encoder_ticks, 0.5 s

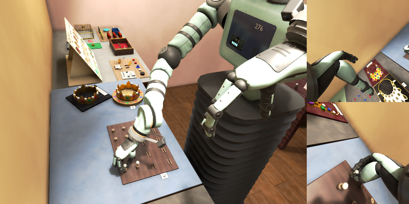R joints 58 -2 -65 50 38 -66 79, 522 100 34, 0 0 -100, 98 20 0, 5, tips 13 30 104, 20 47 105, 6 49 105. L joints 85 104 -60 115 119 -85 60, 420 373 462, 0 0 -100, -100 0 0, 81, tips 13 10 103, 18 -89 104, 3 -90 105. Torso joints 387. Base. Camera 615 533 651, -31 -73 -61, -94 34 6
2705,2029,1306,2618,2475,1297,2950,5,13,30,104,20,47,105,6,49,105,3020,3235,1361,3353,3406,1075,2733,81,13,10,103,18,-89,104,3,-90,105,387,0,0,2048

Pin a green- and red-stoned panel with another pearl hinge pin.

2704,2032,1307,2624,2477,1292,2950,1,13,33,104,20,45,106,6,47,105,3020,3235,1361,3353,3406,1075,2733,81,13,10,103,18,-89,104,3,-90,105,387,0,0,2048
